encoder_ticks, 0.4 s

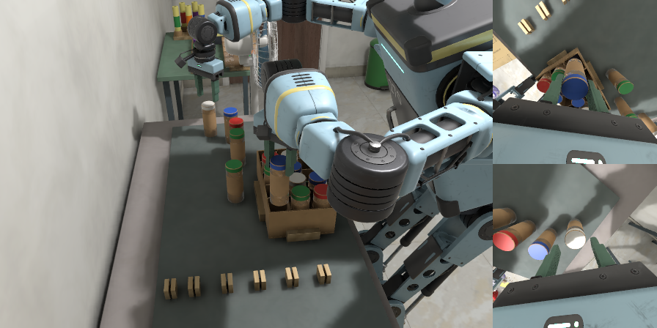R joints 116 39 -102 69 96 -83 -20, 609 -315 159, 1 0 -100, 76 -65 1, 58. L joints 113 42 -87 119 -86 93 -52, 412 156 210, 0 0 -100, 77 -64 1, 43. Torso joints 450. Base. Camera 475 909 752, 1 -81 -58, -100 1 -3
3366,2490,890,2832,3142,1108,1817,58,3339,2520,1062,3405,1064,3107,1454,43,450,0,0,2048

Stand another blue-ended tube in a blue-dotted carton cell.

3362,2489,890,2832,3140,1111,1817,58,3334,2520,1059,3406,1058,3103,1455,38,450,0,0,2048
